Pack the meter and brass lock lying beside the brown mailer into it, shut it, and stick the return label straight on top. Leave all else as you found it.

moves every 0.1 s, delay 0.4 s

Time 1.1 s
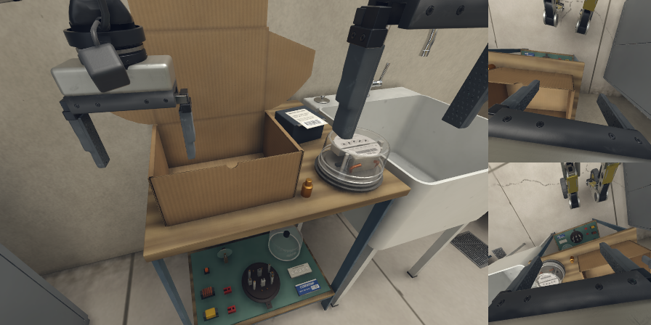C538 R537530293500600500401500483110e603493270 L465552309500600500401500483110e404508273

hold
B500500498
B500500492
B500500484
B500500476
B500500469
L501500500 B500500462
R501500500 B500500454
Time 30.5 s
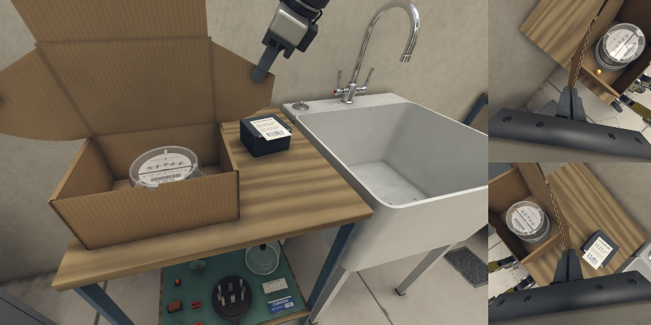C538 R505537352459586531529480593002e581490287 L404537325511592538571520433002e378515242

R476504483499535509500e464484496 L530505497503465491500e511483512
R477505486500532509500e463488498 L528505499503468492500
R479506488502528508500e465490497 L524506499504472493500
R485510489505520508500 L518510497505480495500
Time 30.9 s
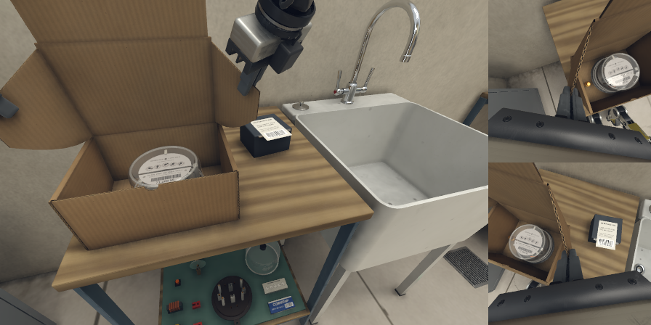C538 R499539343470583548574489566002e578484282 L414539320499589545597511478003e377514239

R493512490508511506500e486493493 L510513494505490498500
R500515491511504504500e495498498 L506516491505496499500
R503518491513500503500e499502503 L503519490505500500500
R504519492513499502500e499505507 L501521490504501501500
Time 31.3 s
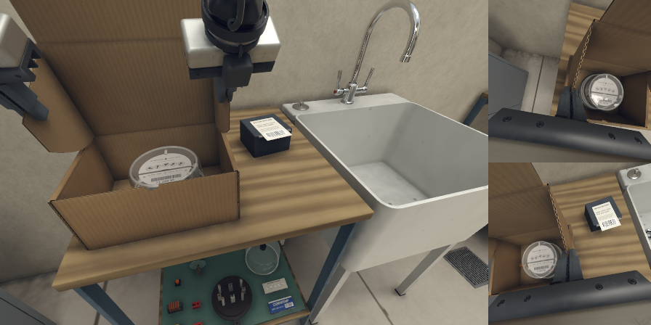C538 R489540337485580558597500525002e563479281 L426540319488587547597500526002e382507244

R503520492512499502500 L500522491504502501500
R503520494511499502500 L500522492504502501500
R502519495510499502500 L500521494503501500500
R502515496507499501500 L500517496501501500500
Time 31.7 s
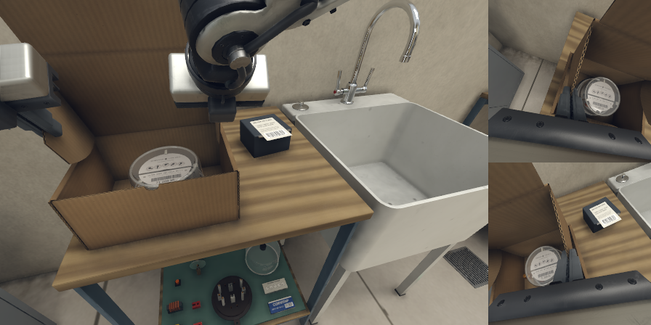C537 R488545332485567573599504517002e560477279 L429546316483581556594496534002e380509242

R501511498504500500500 L499512498500501500500
R500507499500500500500 L499508500
R500504500
hold
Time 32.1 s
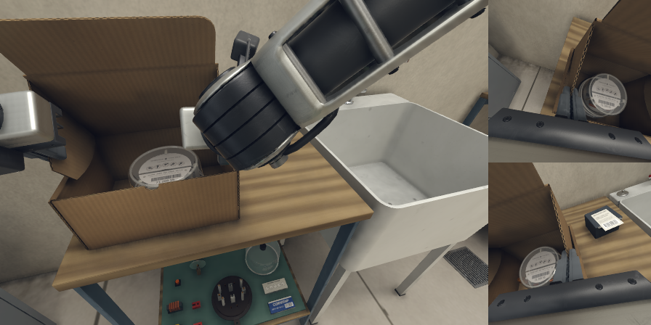C537 R490552329481549585598505519002e555479282 L429553313482574565595496531002e377514239

hold
L499503501498500499528
hold
L499502502498500499500
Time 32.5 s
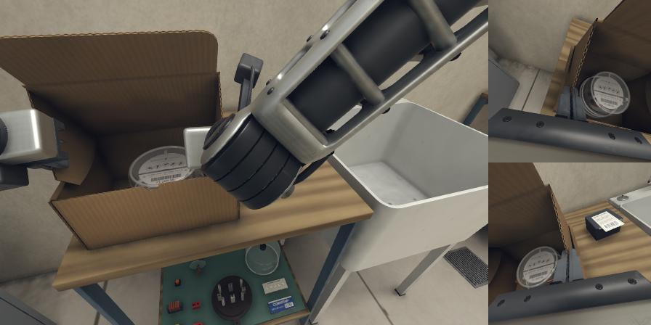C537 R490554328480544587598505520002e552480283 L429555312482572567595496530002e377515239

hold
L501498498498500499500
L501494494497500499500
L501486487495501499500
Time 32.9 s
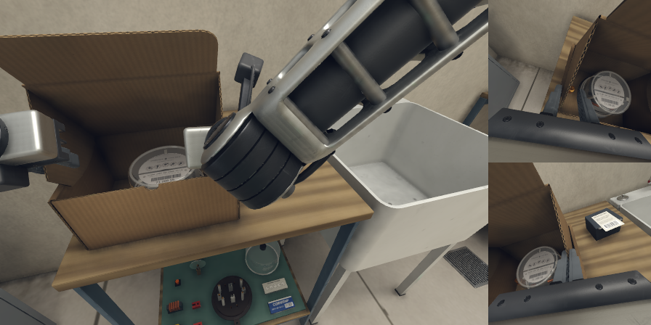C538 R490554328480544587598505520002e552480283 L429556312482573566595496530030e377515239

L501478480492502499500
L499469478491507501500
L494462480491514504500
L490457485493522508500e498495481
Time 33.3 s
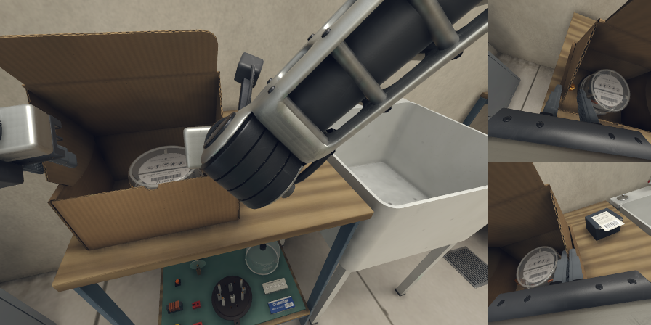C538 R490554328480545587598505520002e552480283 L430554310483576563595496530030e377515238

L488453493495528511500
L493450502496532512500
L502450510496533512500
L510452517497533513500
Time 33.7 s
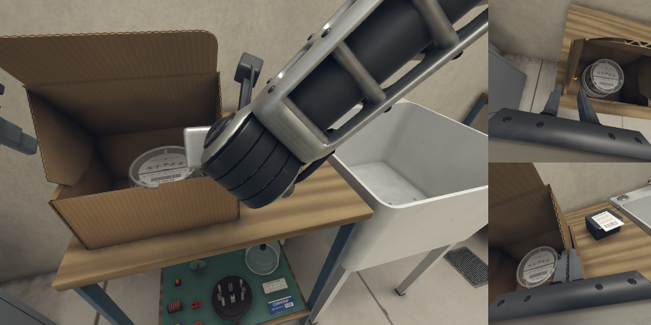C538 R490554328480545587598505520002e552480283 L428540301489583555599502516030e376513232

L516456523497533513500
L521465530497533513532e526473531
L525477536497533513500e530476534
L529491537497533512500
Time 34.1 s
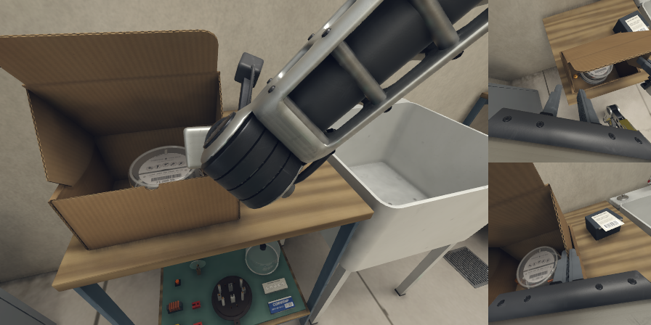C538 R490554328480545587598505520002e553480283 L427518302500585553593519469030e378508231

L531505534497532512500
L528516524498528511500
L523525509499521508500
L516528495499513505500
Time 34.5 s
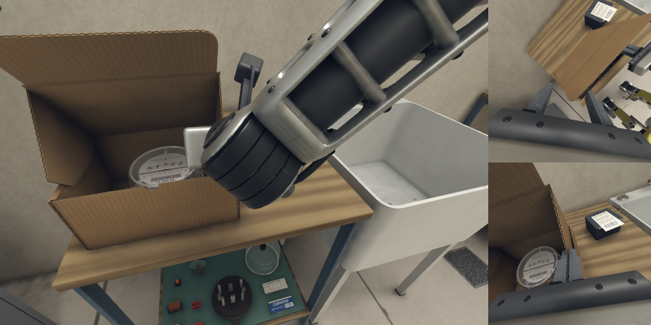C538 R490554328480545587598505520002e552480283 L437505315508589545562531428062e389497245

L510526487499506502500
L506526487500502500500
L504527491
L502528496e490508495
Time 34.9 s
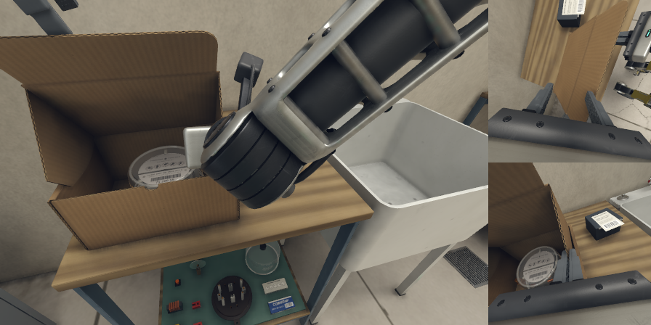C538 R490554328480545587598505520002e552480283 L448512322511592538527534410062e397496257

L501528500
L500527504
L499526507
L498523510
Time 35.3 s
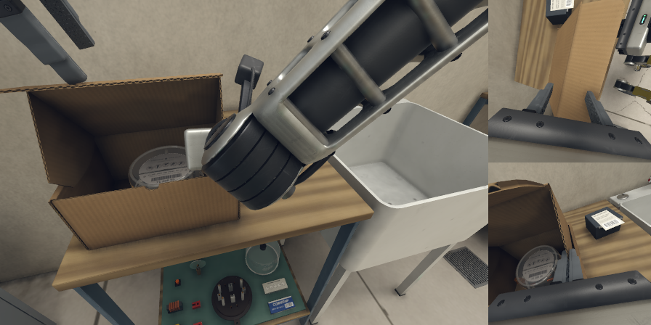C537 R490555328480545587598505520002e553480283 L450523318512592538523535409062e393500255

L497520512
R500500501499500500500 L497517512
L497512510
L498508507
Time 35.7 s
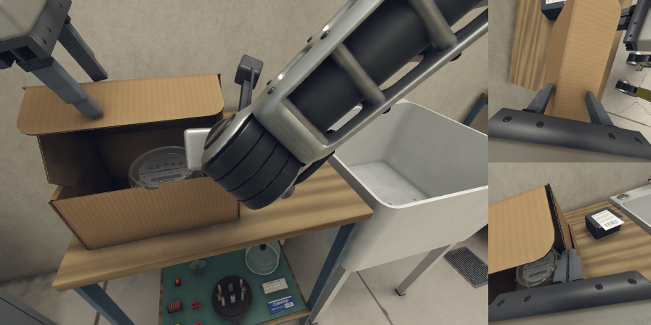C538 R490555328480545587598505520002e552480283 L450533319512592538523535409062e390504255

hold
hold
hold
R500501501499500500528
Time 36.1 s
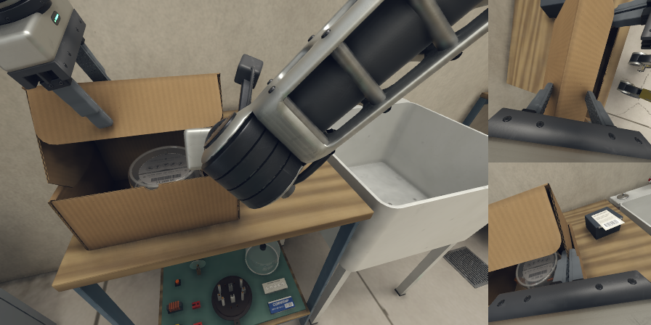C538 R490555328480546587598504520002e553480283 L449538323512592537523534409062e390507257

hold
hold
hold
R501499498500500500500
R503496493
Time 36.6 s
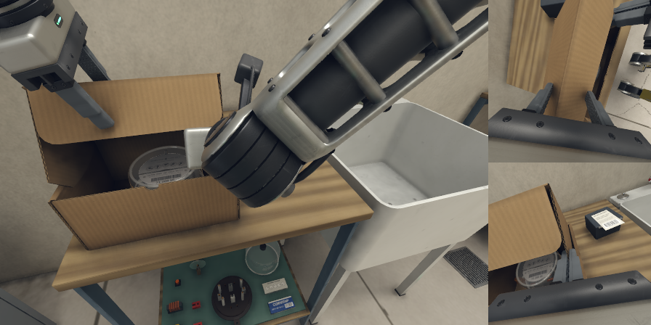C538 R490555328480546587598504520002e553480283 L449538324512592538523534409062e390507257

R508492487499500500500
R515490482497500499500e522494491 L499502501
R524491485494500498500e539500494 L499505499
R533495495489500496500e556510499 L500510497
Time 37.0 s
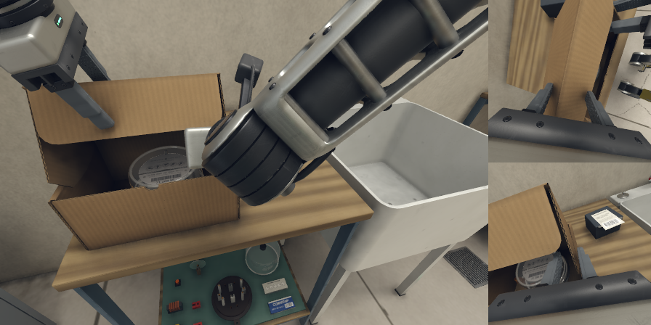C538 R490555328480546586598505520030e553480283 L449538324512592537523534409063e390507257

R536501506488497493500e559518501 L500514496
R533507515491493489500e552525505 L500518496
R526513521496489484500e536525508 L500521496
R519516527503484479500e523524511 L500522496
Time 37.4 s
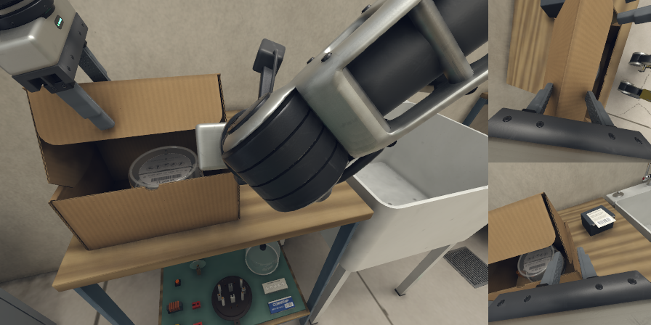C537 R497551322481550584598504520030e563478280 L449539323512592538523534409063e389507257

R513517529508480476500e518528516 L500521496
R511518530510478476500e519534517 L500520497
R511518530511477476500e520537515 L499519497
R511518530511477476500e520537511 L500518497
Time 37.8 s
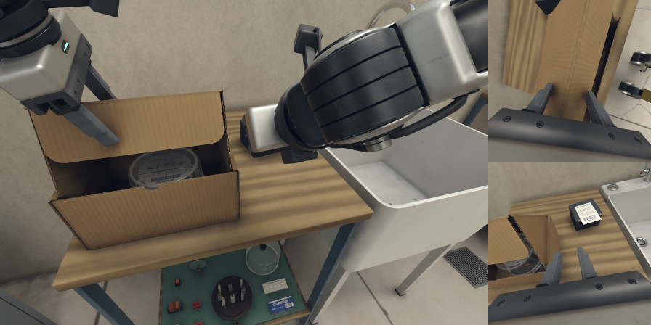C537 R510554327483564575595492529030e585488282 L449545321512592538523535409063e387509256

R510517530511478476500e519536507 L500516496
R510518529511478476500e517534504 L499513497
R510518529511478476500e516532502 L499510498
R510517529510478476500e513526500 L499507499
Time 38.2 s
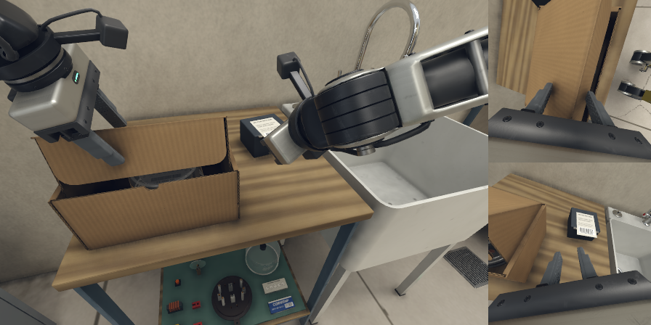C538 R516561339480560578573456553030e593501289 L450552319512591539523535409064e386512256

R510518528510478476500e510522499
R509517526510479477500e508520499
R508515522508482481500e504514500
R505510516506487487500e503511500
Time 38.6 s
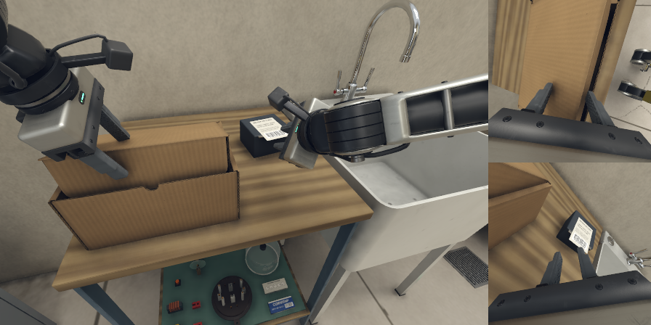C538 R520569352475555580532427560030e600516291 L451557317512591539523535409064e385514255

R503505509504493493500e502508500
R502502503501498497500e501504500
R500501501
R500500500500500500500
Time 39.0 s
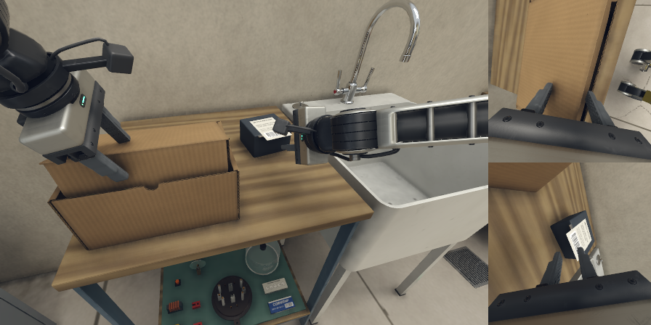C538 R524576363468553578488416553030e603524291 L451557317512592539523535409064e385514255

R499500500
hold
L499503500499499500532
L499504498
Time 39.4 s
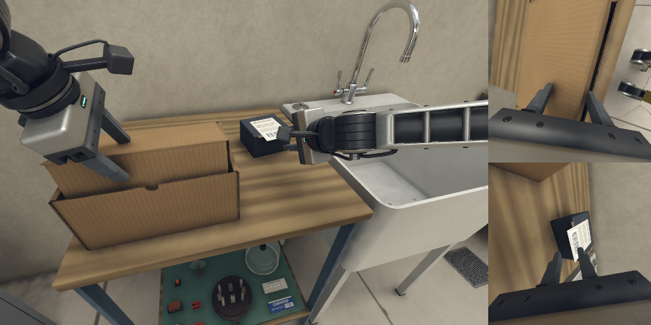C538 R525578366467553578480415549030e604527291 L451557317512592538523535409064e385514255

L500506495
L501507491
L502510490
L502514491
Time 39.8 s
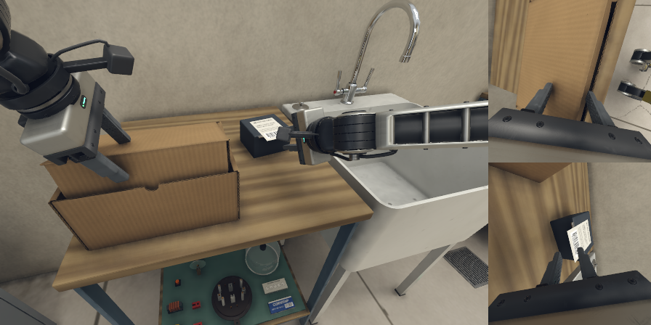C538 R525578366467553578480415549030e604527291 L451558317512592538523535409078e385514255

L502516492
L501516493
L501515495
L501513497
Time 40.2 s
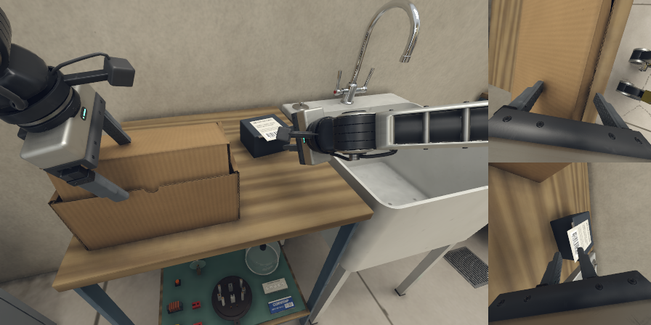C538 R525578366467553578480415549030e604527291 L451561314512592538524535409097e384515254

hold
L500498499
L500488499
L500478500e502490497
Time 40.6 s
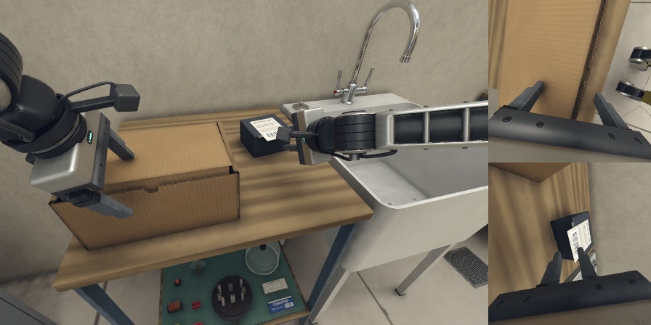C538 R525578366467553578480415549030e604527291 L452567311512592538524535409096e383517254

L500476501e503488497
L500481501
L500489500
hold
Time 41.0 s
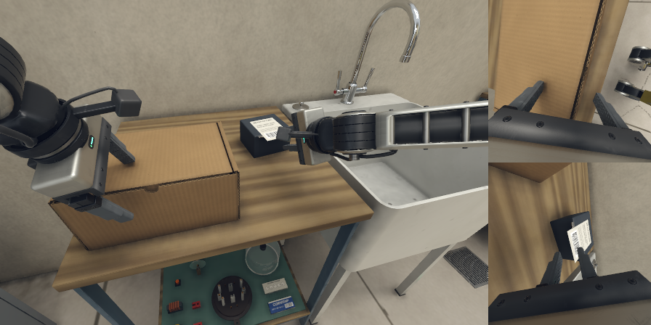C538 R525578365467553578480415549030e604527291 L452566311512592538524534409096e383517254

L500499500
hold
hold
R499501503
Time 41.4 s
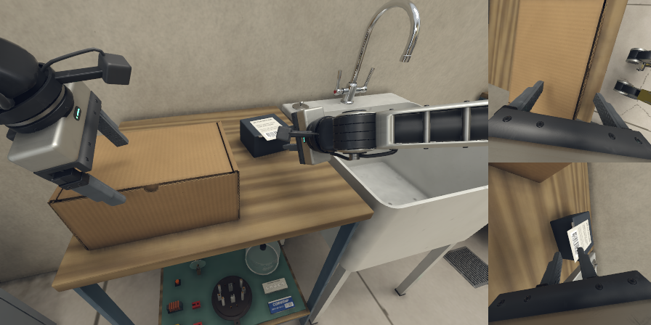C538 R525577365467553578480415549030e604526291 L452558311512592538524534409096e384513253

R497502507
R495503512
R494503515
R494502515
R494500513
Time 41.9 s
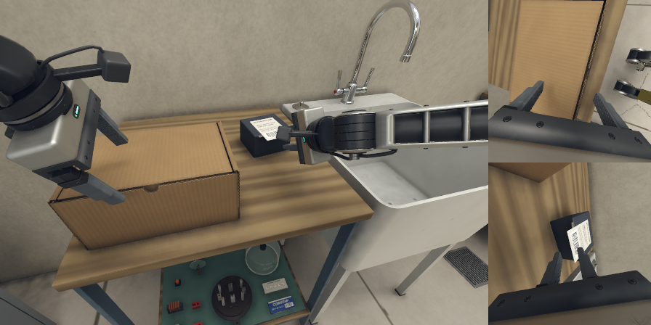C538 R525577366467553578480415549030e604527291 L452558311512592538524534409096e384513253

R496497509
R498495506
R499495503
R500497501
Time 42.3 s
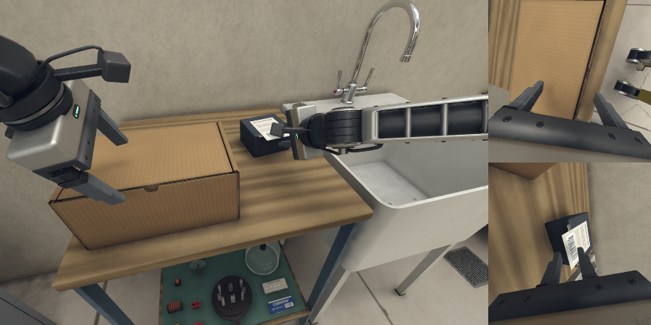C538 R523579372467553578479415549030e600527294 L452558311512592538524534409096e384513253

R500498500
hold
hold
R500500500500500500470
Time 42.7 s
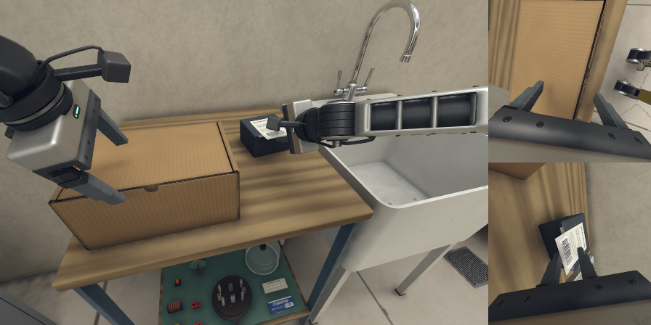C538 R521577375467553578480415549030e598526296 L452558311512592538524534409096e384513253

hold
hold
hold
hold
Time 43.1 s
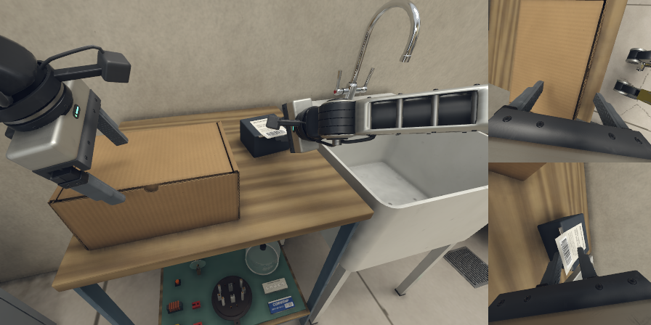C538 R521576375467553578480415549030e598526296 L452558311512592538524534409096e384513253

hold
R500498501
R499494502
R499489503e497490500
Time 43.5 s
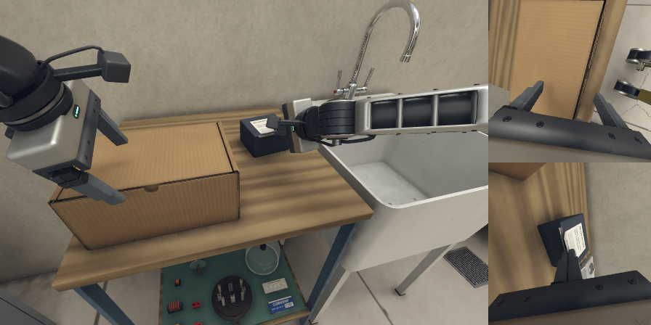C538 R521576375467553578480415549000e598526296 L452558311512592538524534409096e384513253

R498484505
R497480505
R497477505
R496472503
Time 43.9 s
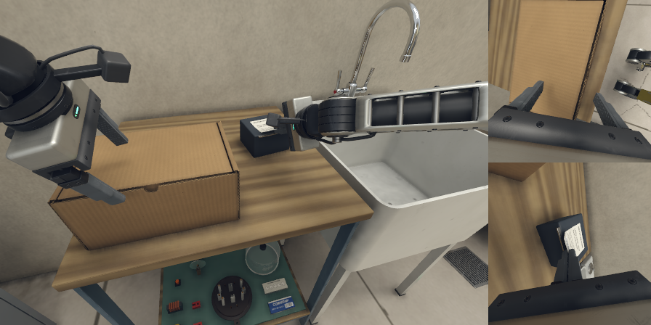C538 R521575375467553578480415549000e598525296 L452558311512592538524534409096e384513253

R494469501
R490465497e493479496 L499499502499500500500
R487463493e491477496 L498498504498500500500
R483465489500501500500e490479497 L496494509497500500500
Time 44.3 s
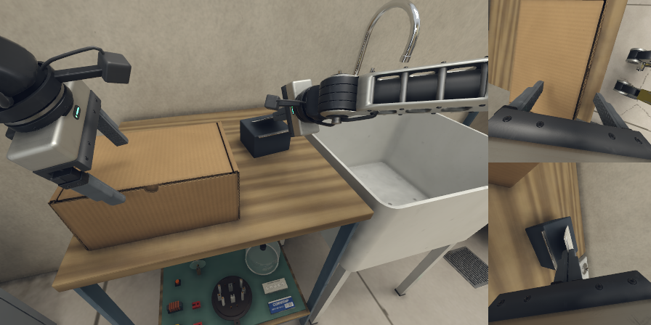C538 R520566377467553578480415549000e596520295 L452558311512592538524534409096e384513253

R478469485 L493492514495500501460
R472478480500502500500 L491490519493500501460
R468485477500503500500 L489487522492499501460
R466492474500503500500 L488485524491499500460
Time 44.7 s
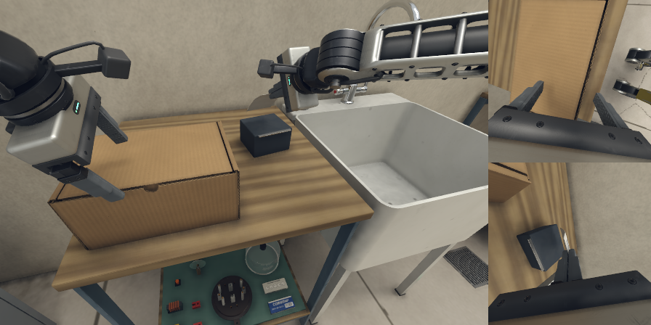C538 R515550375467553578480415549000e594511294 L451557312512593536524532408096e384513254

R465496472500503500500e472485505 L488486525491500500460
R464500471500503500500e469484504 L490488526491500501474
R464500471500502500500 L493490527491499501500
R465501471500503500500 L496493528491499501500
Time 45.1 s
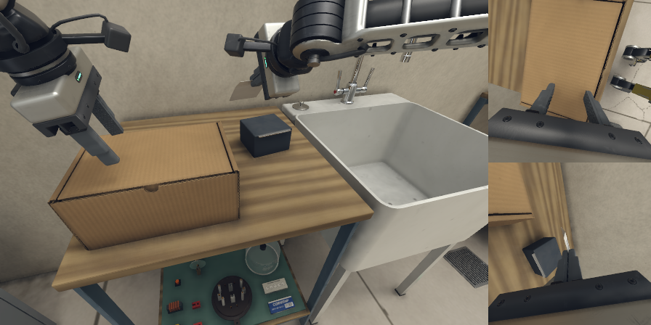C538 R503542366470553579481415550000e587504294 L447552321510596525524522406042e388512258

R465502471500503500500 L498496526492499501500
R464503470500503500500 L499499521494499501500
R464503471e458491498 L500500516496499501500
R464504472500502500500 L500500510
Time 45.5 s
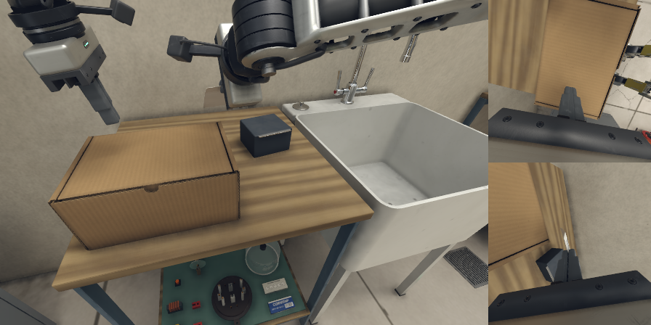C538 R488541354473553580483415550000e574498296 L443547332510599511525508403000e396510267

R465505473500502500500
R468507475 L499500501500500500500
R473507480500501500500 L500500501
R481506487
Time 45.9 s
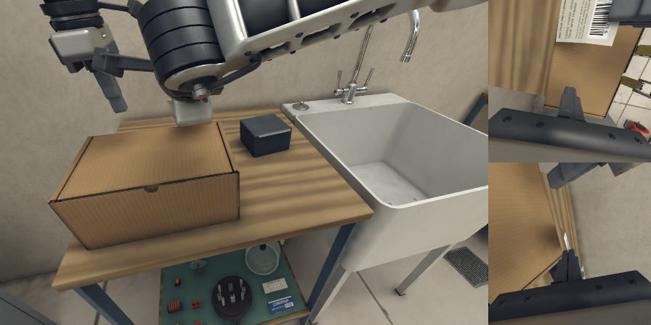C538 R472542341476553582485415551000e557494297 L443547340509600502526500403000e407510276

R488505492
R494502496
hold
R500500500
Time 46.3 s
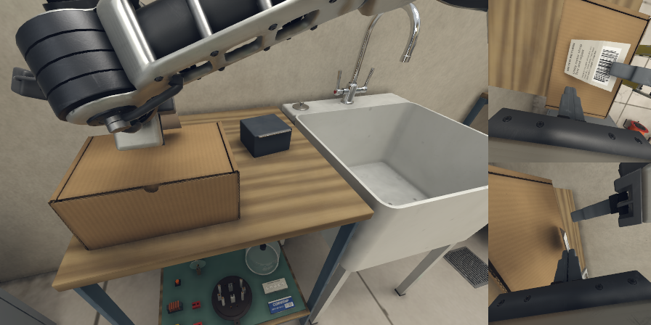C538 R459545331478553582486415551000e541494295 L443547341509600502525500403000e409510276

R500500500
hold
R500503500
R500506499
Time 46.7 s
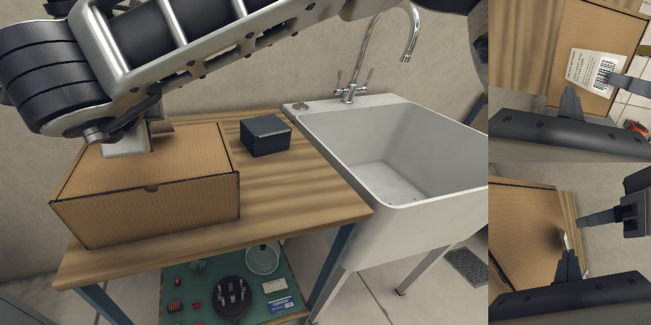C538 R457546329478553582487415551000e537494294 L443547341509600502525500403000e409510276

R501511497501500500500 L501502500500500501500
R502515495502500501500 L503505501
R502517493503500501500 L508511502500500502500
R502516493504500501500 L512516502499500503500
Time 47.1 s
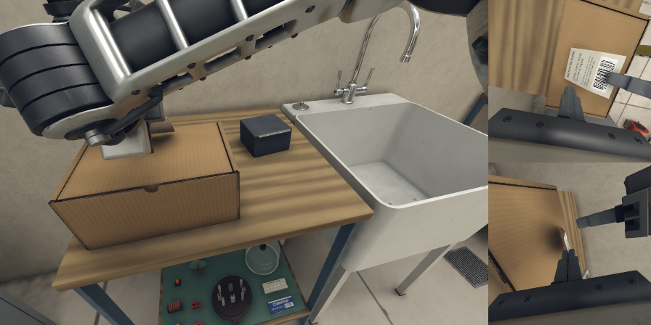C538 R457547329478553582487415551000e537495295 L443547341509600502525500403000e409510276

R501515493504500501500 L516521503499500504500
R501515494504500501500 L517524504499500504500
R501513496504500501500 L515523503499500503500
R501511497504500501500e491502498 L512521503499500502500
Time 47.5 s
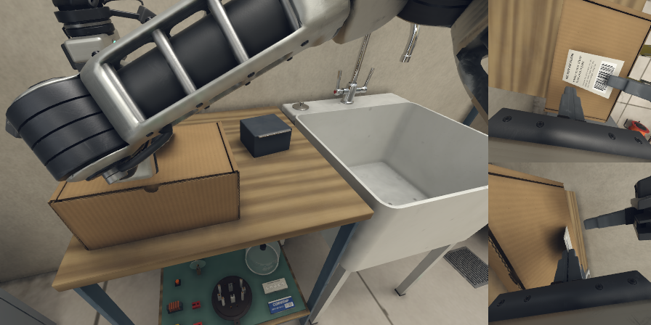C538 R458553327478550584488413548000e535496295 L445550342506600502525500403000e410510277

R501507498 L507517502
R500503499501500500500 L503514500500500501500
R500502499 L501509500
R500501499500500500516 L500506500e500498499
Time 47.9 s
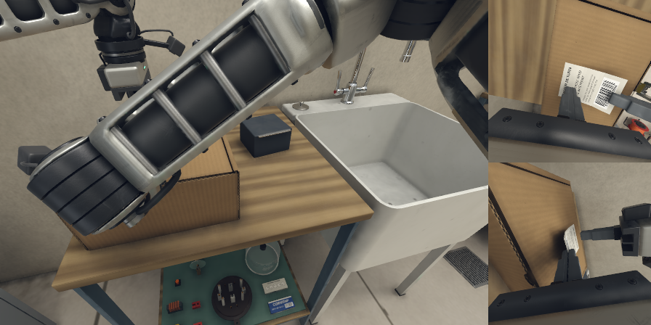C538 R458559325477544587489410543000e531499296 L452560343501600500526500403000e414513281

R500500500 Le500498499
hold
hold
hold
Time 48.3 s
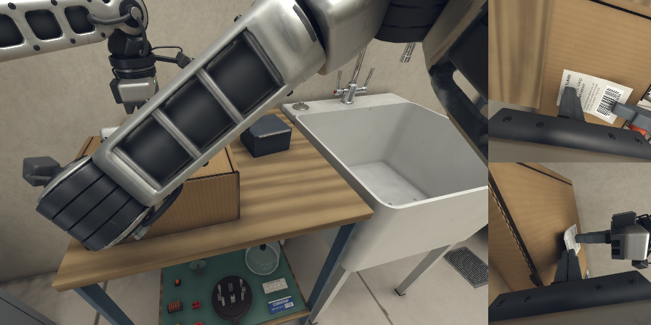C538 R458561324477542588489409541000e529499295 L454565343500600500526500403000e415516282

hold
R501499499
R501498497
R502496492 L500502499
R505493487 L501502497
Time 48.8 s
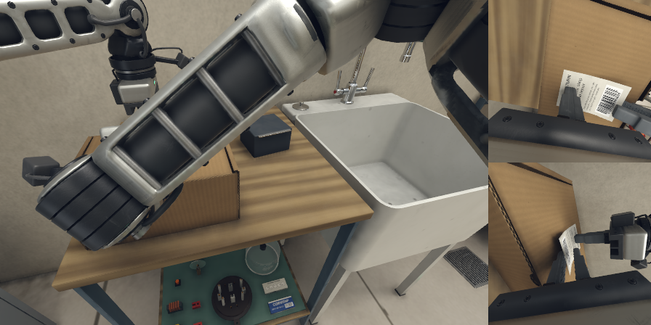C538 R458561324477542588489409541016e529499295 L454565343500600500525500403000e415515282

R512490484 L502502490
R520486484 L504502483
R528482489 L506502478
R533481494 L507502475
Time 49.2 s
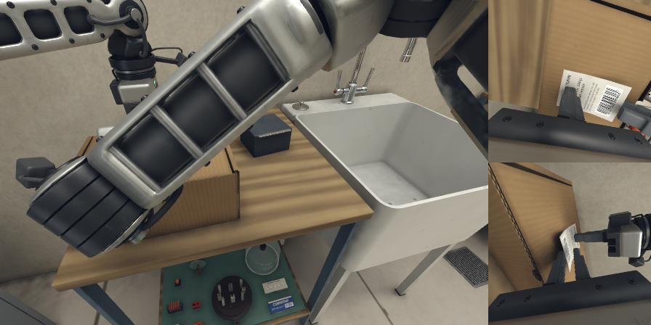C538 R459559322477542587489409541016e529498295 L454565343500600500526500403000e415515282

R533482497 L507502473
R528484498 L507502473
R520488499 L506502475
R511494500 L505502477
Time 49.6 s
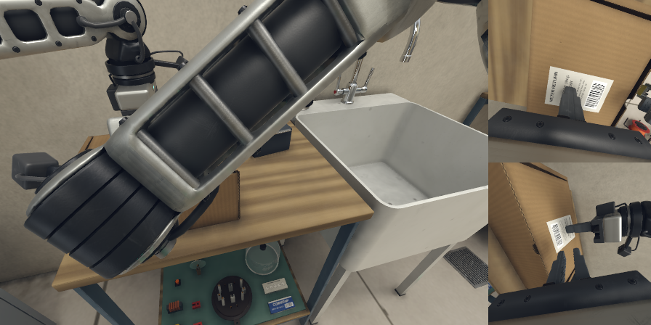C538 R469553316476542587489409541016e536493293 L455566336500600501526501403000e411514280

R504498500 L504502483
R501499500 L503502489
L502502494
hold
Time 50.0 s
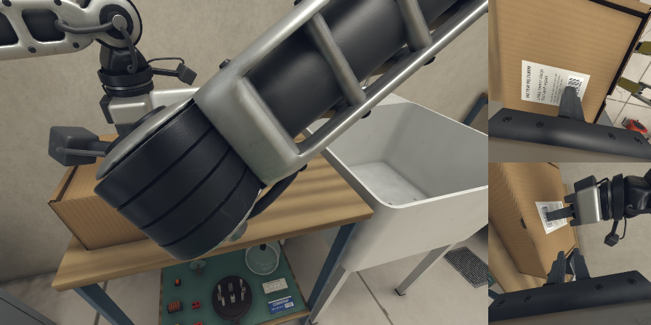C538 R479547315476542587489409541016e550489292 L458566326500600501526501403000e406513276

hold
hold
R505499501500500500540e504497497 L500496499
R511497503500500500540 L500489499
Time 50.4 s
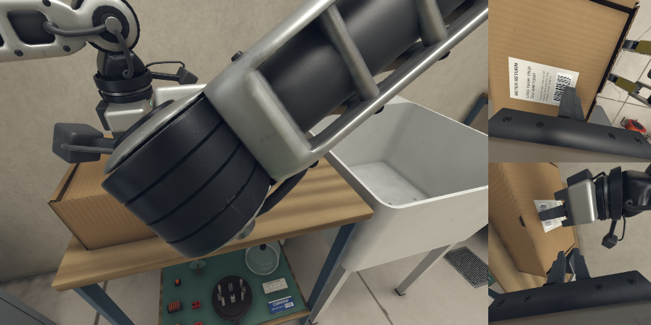C538 R480546315477542587489409541016e551488292 L459566322500600501526501403000e404512275

R520494506500500500540 L496477499
R527491509500500500540 L491468497500500500540
R531490510500500500540 L483462493500500500540
R533490510500500500525 L476461490500500500540e489485482
R531490510 L473462489500500500540e488486481
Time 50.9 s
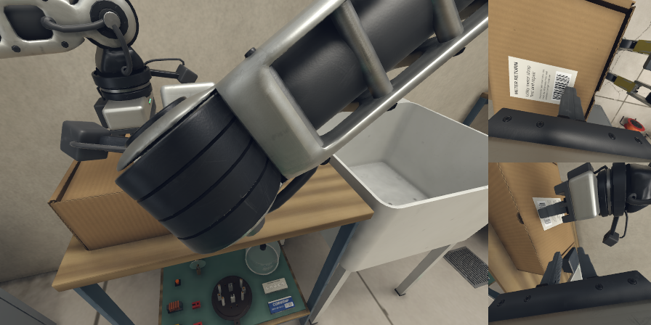C538 R482546316477542587489409541045e554487291 L459564321500600500525500403000e404511274

R527491509 L474465489499500500540e489489483
R518495506 L480474492499500500536
R510497503 L487483495
R505499501 L493492498
